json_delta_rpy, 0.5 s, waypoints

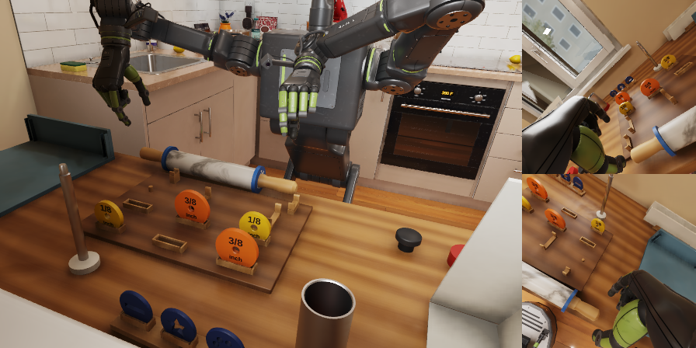R 427 -307 142, -36 18 -91, 93 0 -37, 39, tips 15 9 124, 15 84 126, 7 43 75, -10 40 66, -21 39 59. L 389 44 140, 40 13 -91, -91 -2 -40, 39, tips 15 -9 124, 15 -84 125, 6 -43 74, -10 -40 66, -22 -39 59. Camera 1047 240 378, -84 -32 -44, -38 93 4

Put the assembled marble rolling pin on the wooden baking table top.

{"right": {"position": {"x": 1.8, "y": -1.0, "z": 24.3}, "rotation": {"roll": 0.0, "pitch": 0.1, "yaw": 0.0}, "thumb": {"thumb_x": 0.0, "thumb_y": 0.1, "thumb_z": 0.0}, "index": {"index_x": 0.0, "index_y": 0.2, "index_z": 0.0}, "middle": {"middle_x": 0.0, "middle_y": -0.1, "middle_z": 0.0}, "ring": {"ring_x": 0.0, "ring_y": -0.1, "ring_z": 0.0}, "little": {"little_x": 0.8, "little_y": 0.2, "little_z": 0.3}}, "left": {"position": {"x": -0.5, "y": -0.9, "z": 24.3}, "thumb": {"thumb_x": 0.6, "thumb_y": 0.4, "thumb_z": 0.6}, "index": {"index_x": 0.0, "index_y": -0.2, "index_z": 0.0}, "middle": {"middle_x": 0.0, "middle_y": 0.1, "middle_z": 0.0}, "ring": {"ring_x": 0.0, "ring_y": 0.1, "ring_z": 0.0}, "little": {"little_x": 0.4, "little_y": 0.0, "little_z": -0.5}}}
